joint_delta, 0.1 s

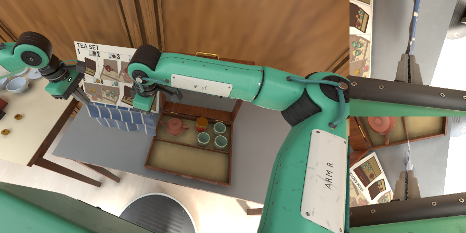R joints 95 12 -88 107 -84 82 -1, 452 91 1043, -2 16 -99, -99 -10 0, 3. L joints 92 77 -83 129 101 -89 -32, 423 327 1044, 1 -16 -99, -99 -10 0, 2. Torso joints 641. Base. Camera 193 -108 1507, 49 19 -85, 32 -95 -2

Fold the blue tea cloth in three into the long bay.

R500578507571510509493503 L505432502532502510600498 B500500500
